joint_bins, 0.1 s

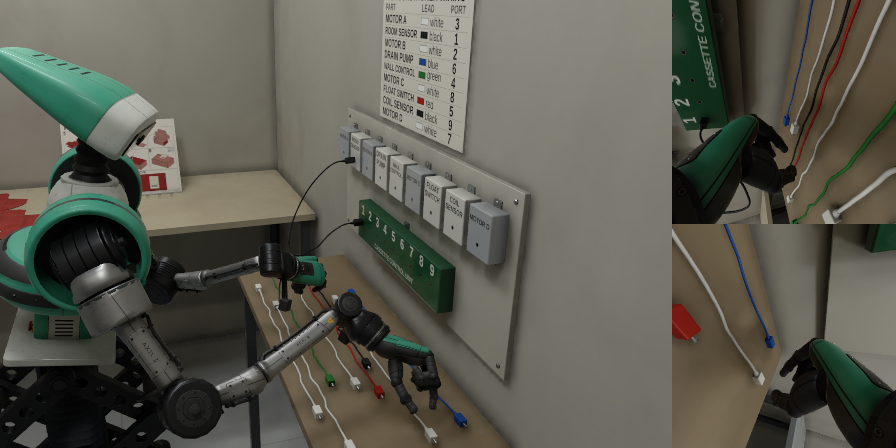R joints 33 26 -18 96 -16 -79 0, 601 -374 822, 1 -70 -71, 100 0 1, 12, tips 15 28 124, 15 66 126, 7 43 74, -10 40 66, -21 39 60. L joints 30 8 -38 104 -36 -96 8, 534 155 818, 8 69 -71, -100 8 -4, 11, tips 15 -28 124, 15 -66 125, 7 -44 75, -10 -40 66, -21 -39 59. Torso joints 206. Base. Camera 143 -1232 1522, 30 89 -34, 95 -32 1

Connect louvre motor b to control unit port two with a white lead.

129 128 128 125 128 131 128 31 128 128 128 128 128 128 128 128 128 128 128 128 128 128 128 141 129 124 112 136 128 133 30 128 128 128 128 128 128 128 128 128 128 128 128 128 128 128 128 128 128 128
